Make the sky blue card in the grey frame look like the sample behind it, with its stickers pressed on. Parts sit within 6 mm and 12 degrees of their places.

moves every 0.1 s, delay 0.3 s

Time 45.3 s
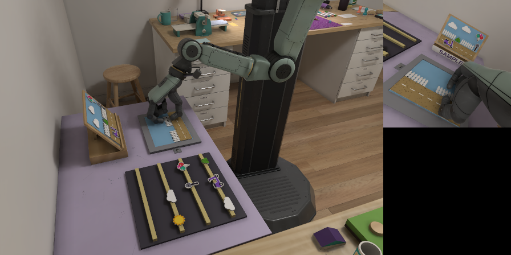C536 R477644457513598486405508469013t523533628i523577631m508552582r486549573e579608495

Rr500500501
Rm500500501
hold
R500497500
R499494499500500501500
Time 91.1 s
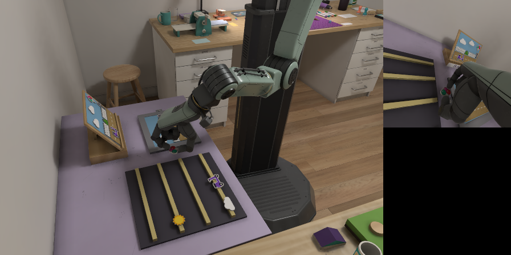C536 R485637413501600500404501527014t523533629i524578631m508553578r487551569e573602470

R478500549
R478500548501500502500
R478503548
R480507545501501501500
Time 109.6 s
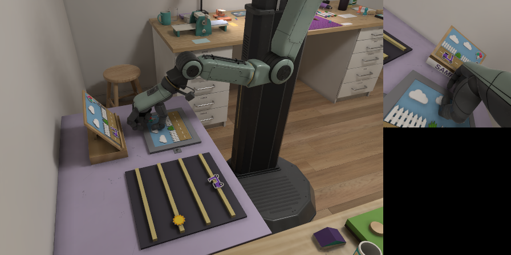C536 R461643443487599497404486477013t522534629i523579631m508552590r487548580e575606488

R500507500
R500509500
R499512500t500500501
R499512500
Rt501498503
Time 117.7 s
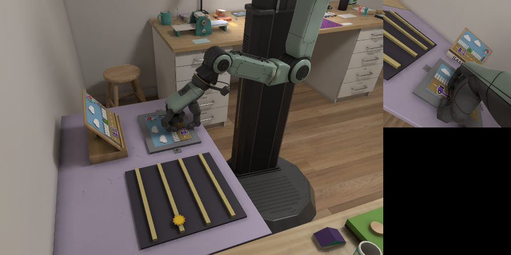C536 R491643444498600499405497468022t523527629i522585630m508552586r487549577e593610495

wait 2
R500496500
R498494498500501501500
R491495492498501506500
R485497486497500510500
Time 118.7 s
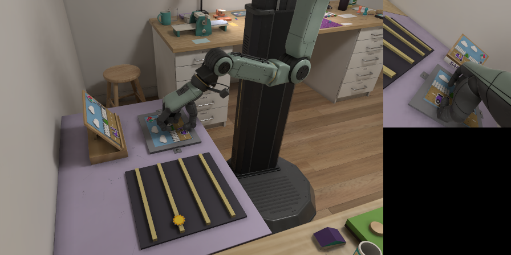C536 R487641440490599497405489469021t523528629i522585630m508552589r487548580e593610495

R500501501
hold
R500502500t499499500
hold
R500502500t499499500
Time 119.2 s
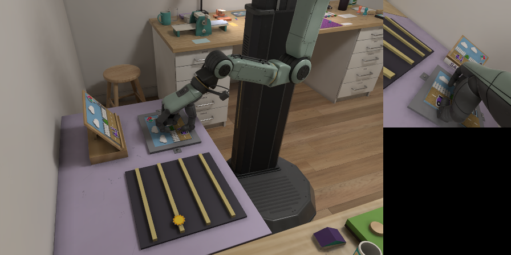C536 R486642439487599496406486469021t523529629i522585630m508552589r487548580e594610495

R500503500
R500504500
R500505501
R500509501
R500510501
R500504500t500499502
R499496500
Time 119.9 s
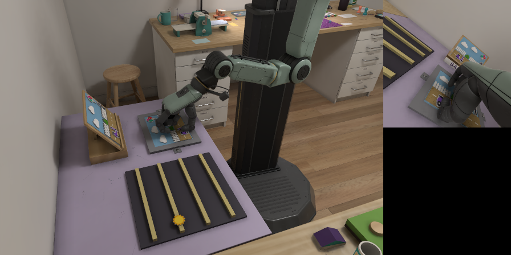C536 R486642439487599496406486469021t522528627i522585630m508552589r487548580e594610495

R498496501t500497503
Rt500499502
R500500501t500500501
Rt500501499
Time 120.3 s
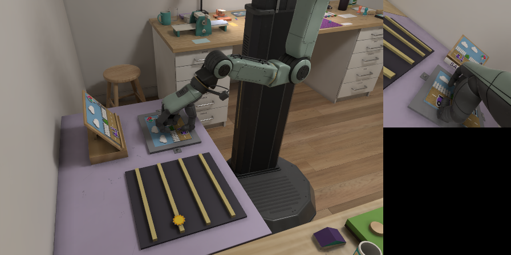C536 R486642439487599496406487469022t522528629i522585630m508552589r487548580e593610495

R499501500
R499502500
hold
R501501500
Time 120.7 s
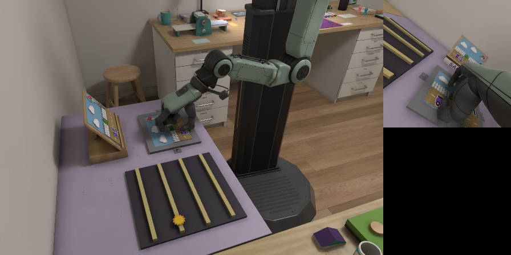C536 R485642440487599496406486469022t522528629i522585630m508552589r487548580e593610495

R501502500
R500503500
R500504500
R500506500
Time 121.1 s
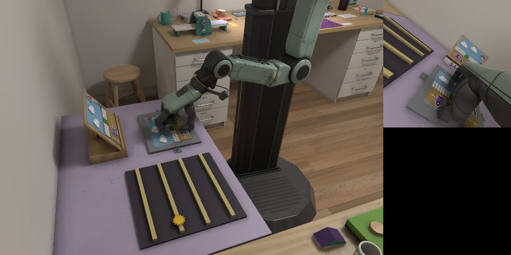C536 R485642440487599496406486469021t522529628i522585630m508552589r487548580e593610495

R500509500
R500511500t501499502
R500511500
hold
Rt501497504
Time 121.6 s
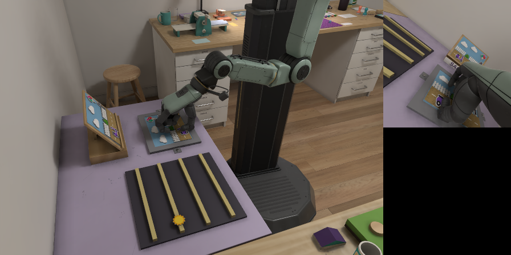C536 R485642440487599496406486469021t522529627i522585630m508552589r487548580e594610495

hold
R499509499t501496505
R499498500
R499486501t502493506i500502500
R495482509500500500500t501490504i499504500
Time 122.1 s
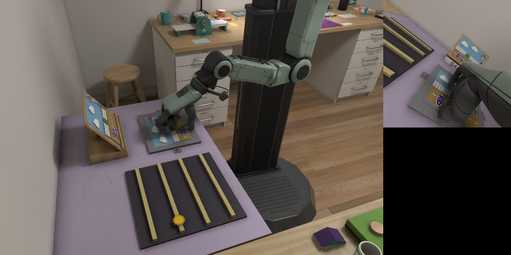C536 R486643440487599496406487469020t522530626i522585630m508552589r487548580e593610495

R492482520500500499500t500496499
R489482530500500497500t499500497
R486481536501500496500i500501500
R484479539502500496500t499501498
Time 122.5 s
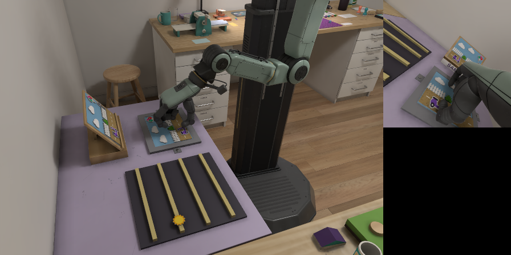C536 R484637442488599496406488469030t523522632i522588630m508552589r487548580e592610495

R485479539502500496500
R485479539502499496500
R486480538502499495500
R488484530
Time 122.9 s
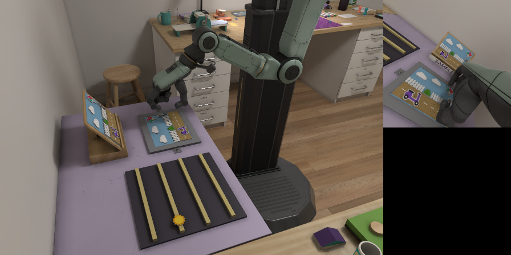C536 R479630456493600497405493468029t522523629i522589630m508552589r487548580e586609494

R491489520501500498500
R496495510
hold
hold
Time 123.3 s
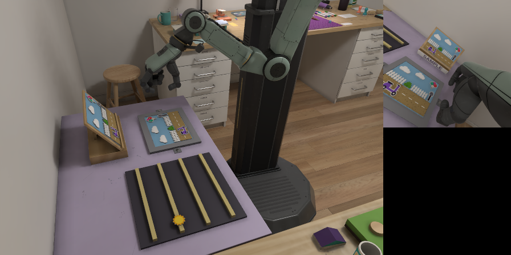C536 R472621473499600499406499467029t522523628i522589630m508552589r487548580e575607496

hold
hold
hold
hold
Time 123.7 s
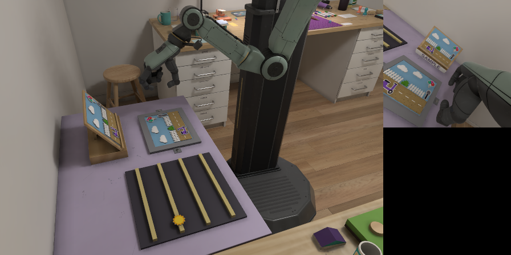C536 R472620474500600500406500467029t522523628i522589630m508552589r487548580e573606496

hold
hold
hold
hold
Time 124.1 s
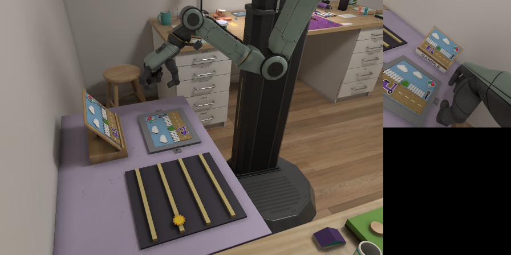C536 R472620474500600500406500467029t522523628i522589630m508552589r487548580e573606496

hold
hold
hold
hold
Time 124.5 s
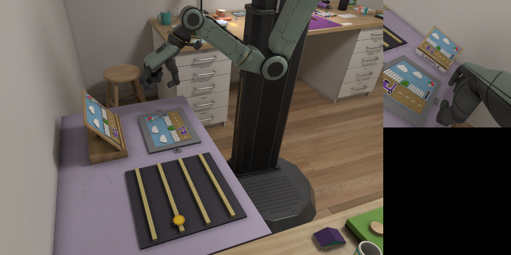C536 R472620474500600500406500467029t522523628i522589630m508552589r487548580e573606496

done
